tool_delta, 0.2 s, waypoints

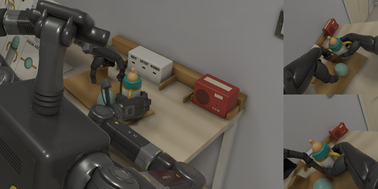R 30 882 1246, -6 31 95, 100 0 7, 50, tips 14 14 124, 22 78 125, 4 80 125, -12 80 121, -27 75 109. L -51 840 1275, 0 100 0, -95 0 -32, 70, tips 15 -5 124, 24 -89 125, 6 -89 125, -10 -40 66, -21 -39 60. Base. Camera 957, 4 57 82, 100 -7 0

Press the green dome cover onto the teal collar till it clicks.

R500500500500500500485t500535491i499482497m501487498r500495500l500500500 L500501526500500498501t500500500i500500500m500500500r500500500l500500500
